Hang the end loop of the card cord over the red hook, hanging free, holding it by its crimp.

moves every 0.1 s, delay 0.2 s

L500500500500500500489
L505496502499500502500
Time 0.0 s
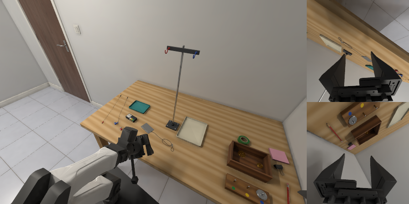C538 R629635283521568570444450566075 L493661344545568558414551507075

L513489506497501506488
L525481511495502511500
L536477516493503515488
L542481518491504518500
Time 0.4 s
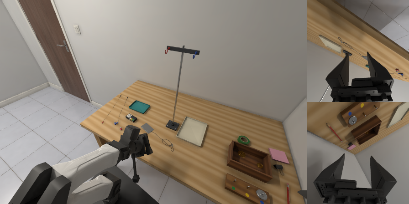C538 R628635283521568570444450566075 L496658346541572556411546506053

L544489518490504520489
L544499517489504521500
L545507517489504521500
L541514516490504520500
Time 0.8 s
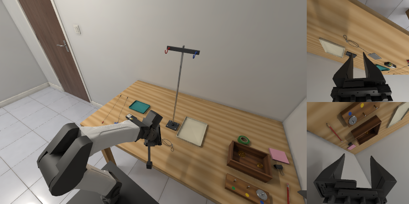C538 R629635283521568570444450566075 L511653353526584547404527506030

L537519515491504518500
L530521513492503515500
L524520510493503512500
L516515506495502508500
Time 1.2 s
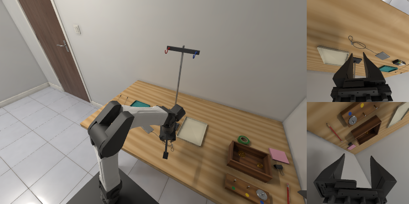C538 R629635283521568570444450566075 L526659359508593536401505509030

hold
L503504501499500503500
hold
hold
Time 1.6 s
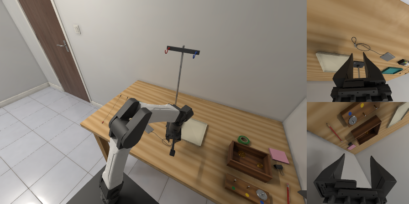C538 R629635283521568570444450566075 L528661360504594533400501510030

L502502500500500500491
L505509503
L508517506500499500500
L509523509500498500500
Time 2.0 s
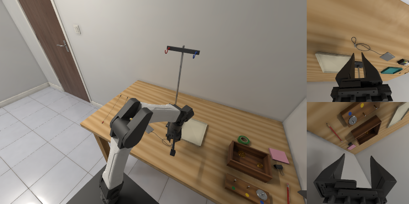C538 R628635283521568570444450566075 L529663361503594533400500509021

L508525509
L507524509501499500500
L506521509501498500500
L504517508
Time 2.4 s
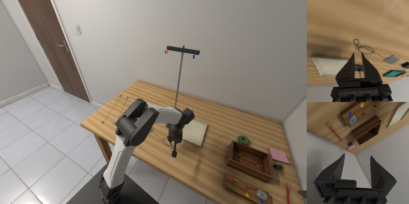C538 R629635283521568570444450566075 L531670363502594533400500508021

L502514505
hold
L500505503
hold
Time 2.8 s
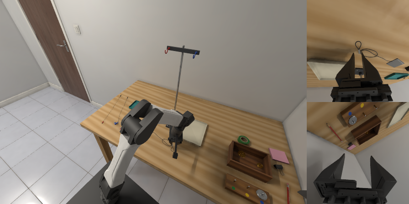C538 R629635283521568570444450566075 L532675365502594533400500507021

hold
L497507502
L495511503500498500496
L494514502
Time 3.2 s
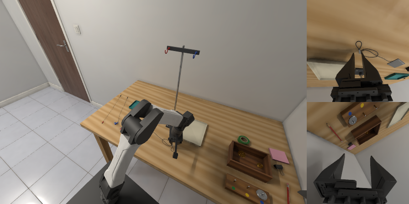C538 R629635283521568570444450566075 L532675365503594533400500507021

L496513501
hold
hold
L498505501500500501483
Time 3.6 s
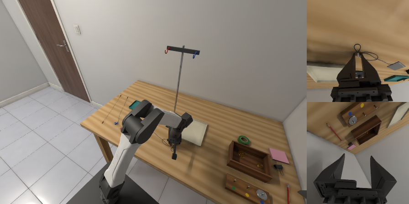C538 R629635283521568570444450566075 L531679366502594534400500506017

hold
hold
hold
L498505500
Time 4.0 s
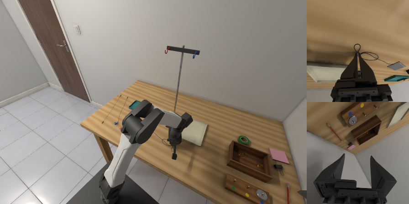C538 R629635283521568570444450566075 L531679366502594534400501506005

hold
hold
L500500498500492500500
L503497495500483500500
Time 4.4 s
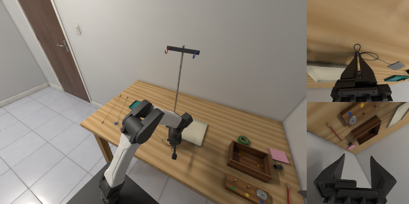C538 R629635283521568570444450566075 L531679366502594534400501506005

L507495494499473499500
L513495493500466499500
L516497492501462498500
L516500491501462498500
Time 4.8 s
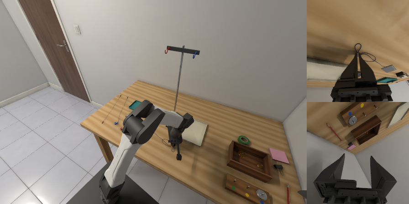C538 R629635283521568570444450566075 L533677364494594532402501479005

L512504492501468499500
L509507495501476500525
L505507497501485500500
hold
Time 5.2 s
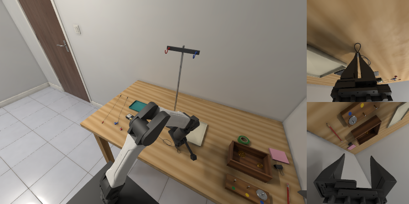C538 R629635283521568570444450566075 L538678361484594529418503443011

hold
L501500500500501501500
L501495500500507501500
L501489501500515501500
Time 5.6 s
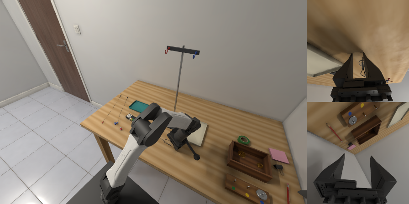C538 R628635283521568570444450566075 L538679361482594529422504438030

L501485501500526500500
L503484501500535500500
L503487500500544500500
L502492501500550500500
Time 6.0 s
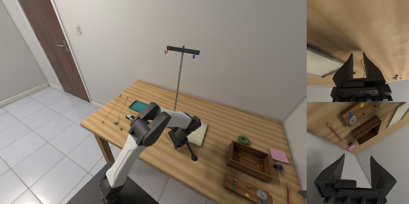C538 R629635283521568570444450566075 L538675361489594532408503460030

L501495501500554500500
L501497501500556501500
L502498501501557501500
L502499500501558501500
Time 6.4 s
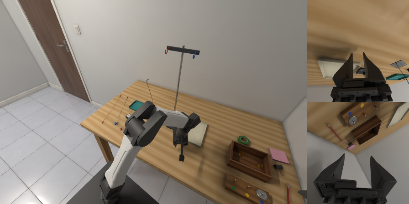C538 R629635283521568570444450566075 L539673361508594532402502520030

L501499500502557501500
L500499500502557500500
L500499500502557500500
L500500500502557500500
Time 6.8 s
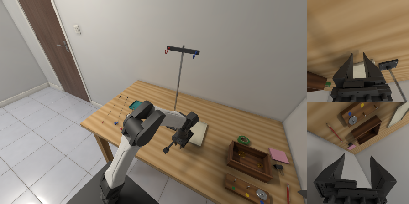C538 R629635283521568570444450566075 L539674361527595518444500583030

L500501499502557500500
L500502499502557500500
L500503501501557499500
L500504501501556499500
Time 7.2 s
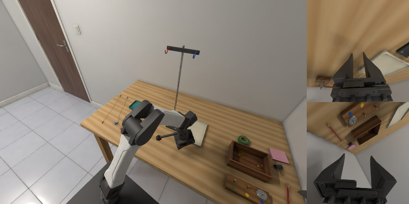C538 R629635283521568570444450566075 L539674360533594502500498600030

L499504501500552500500
L499504500500546500500
L499504499500537500500
L499503499500529499500
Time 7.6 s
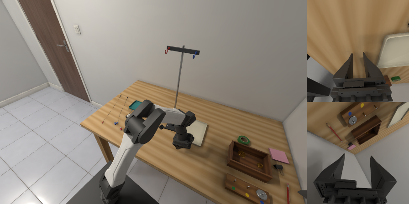C538 R628635283521568570444450566075 L539675361528594483559497581030

L499502499500518500500
hold
L500501501
hold
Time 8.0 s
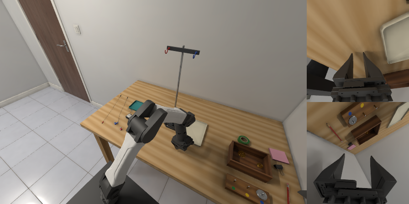C538 R628635283521568570444450566075 L539676360523594477578496562030

L499500502500499499500
L493496509500492499500
L485490516500483498500
L477482525501473496500
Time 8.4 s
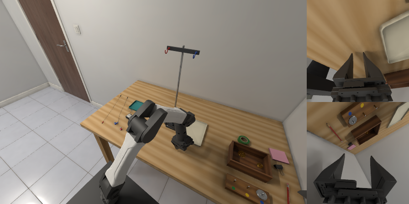C538 R629635283521568570444450566075 L538675362525594478575496566030

L472476532503465494500
L470476536503460494500
L468478537503458494500
L466481539503456494500
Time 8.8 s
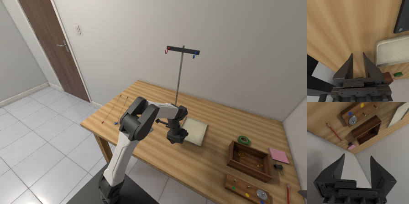C538 R628635283521568570444450566075 L529669371535593490548491587030

L464483540503456494500
L463485542503456494500
L464487542503456493500
L464488541503456493500
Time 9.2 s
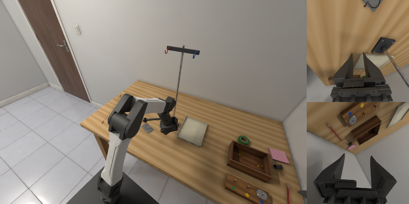C538 R629635283521568570444450566075 L518664385540591513498487599030

L464489540503456494500
L462492540503456494500
L460493542504456494500
L459496545504455494500
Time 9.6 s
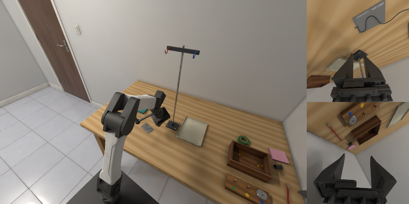C538 R628635283521568570444450566075 L506661398534587535448486584030

L459499544504455494500
L458501541503456494500
L458502538503456494500
L457502539503456494500
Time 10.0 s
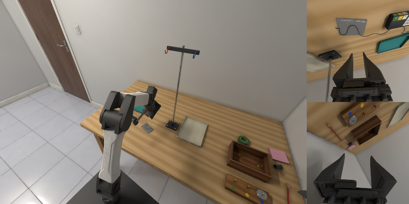C538 R628635283521568570444450566075 L492659413516583553412488546030

L457503539503456494500
L457506539503456494500
L458509538502456494500
L460512535502458494500
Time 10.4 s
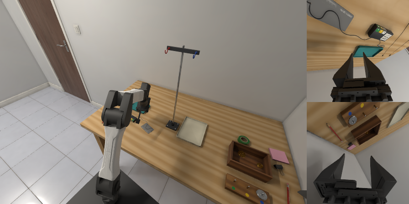C538 R629635283521568570444450566075 L478660427493581559400494495030

L462514531502461495500
L467514526501467496500
L473512520501473497500
L483509513500483498500
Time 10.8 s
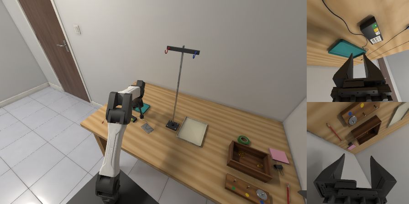C538 R629635283521568570444450566075 L466663438472580553413502451030

hold
hold
hold
L492508504500498500487
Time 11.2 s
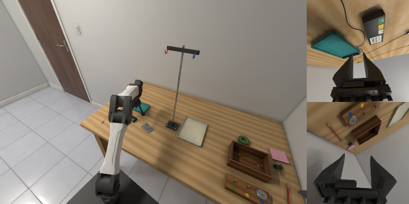C538 R629635283521568570444450566075 L462665441466581549421504439030

L487513509
L485517512499499500500
L486518512
L488516511
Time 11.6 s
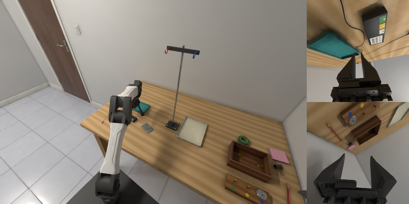C538 R629635283521568570444450566075 L459668444466581548421504438017

L490515508
L492514507
L494513505
hold
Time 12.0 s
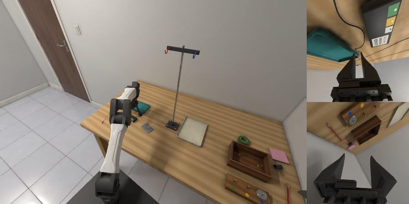C538 R629635283521568570444450566075 L456673448466580549421504438017

hold
L499504499
hold
L498504499
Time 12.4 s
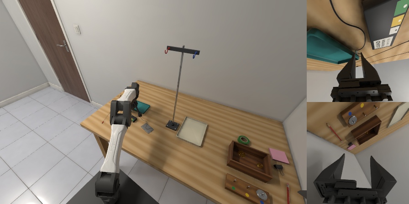C538 R629635283521568570444450566075 L455674448466580549421504438017

L498507501
L497510503
L499511503
L499511502
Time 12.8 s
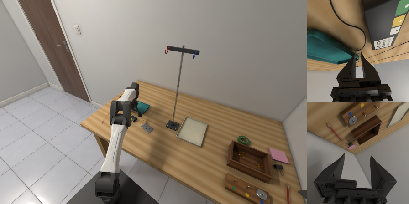C538 R629635283521568570444450566075 L455675449466580548421504438017

L499508500
hold
hold
hold
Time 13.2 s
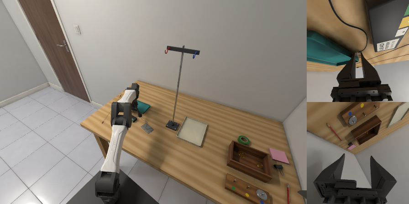C538 R628635283521568570444450566075 L455676450466580549421504438017

L499508499499500500483
hold
L498508498
hold
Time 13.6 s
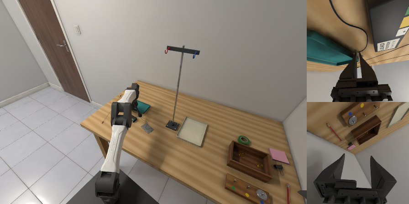C538 R629635283521568570444450566075 L455676450466580549421504439005

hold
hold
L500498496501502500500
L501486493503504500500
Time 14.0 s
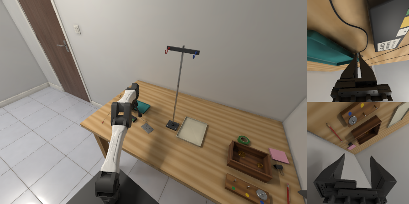C538 R629635283521568570444450566075 L455676450466580549421504438005

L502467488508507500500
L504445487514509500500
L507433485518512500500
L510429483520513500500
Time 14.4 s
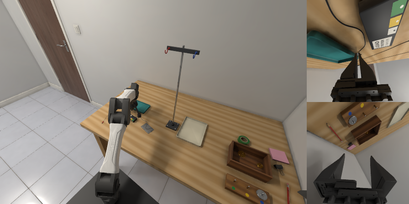C538 R629635283521568570444450566075 L457667446471576558416509446006

L513437477519514501500
L516446473517514501500
L519453470516515501500
L520452471517515501500
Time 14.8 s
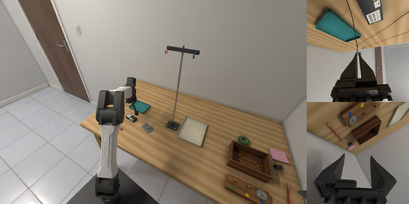C538 R629635283521568570444450566075 L460646440480561577410519462005

L519449472519515501500
L518446473520515501500
L518447475519515501500
L518449476519515501500
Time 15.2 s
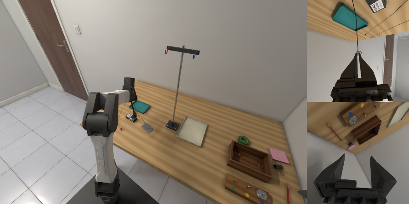C538 R629635283521568570444450566075 L466630431495544590404524483005

L519452477519514501500
L520454477519514501500
L520453478518514501500
L519451478519515501500
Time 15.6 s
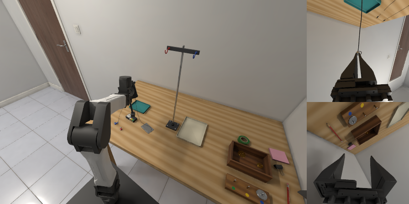C538 R629635283521568570444450566075 L474611422512520597403524507005

L518449478519515501500
L519449478519515501500
L519449478519515501500
L518450479519515500500
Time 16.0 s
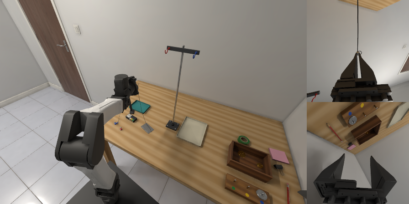C538 R629635283521568570444450566075 L479596416527502596406521526005

L517450480519515500500
L515450481519514501500
L513451483518513501500
L511450485517512501500
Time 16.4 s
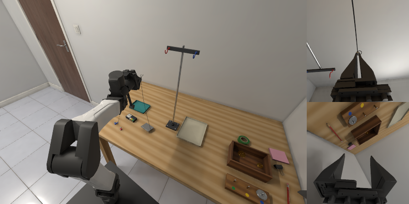C538 R629635283521568570444450566075 L485580409544482588412513546005

L508448488514510500500
L507447489510507500500
L509450488508504500500
L512455486506503500500
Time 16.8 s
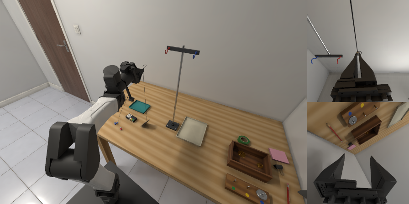C538 R629635283521568570444450566075 L488565405554470579419505558005

L515464484
L517470482503502500500
L517476482503502500500
L517480483
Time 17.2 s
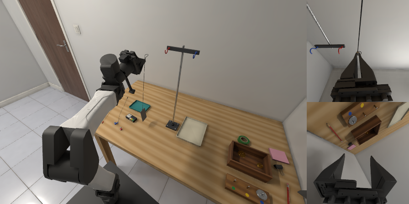C538 R629635283521568570444450566075 L493553401556467576420502560005

L517484484503501500500
L517487484
L516488484
L514490486
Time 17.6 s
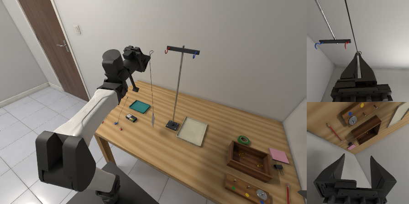C538 R628635283521568570444450566075 L499549396557466574421501561005

L509492490
hold
hold
L500495497
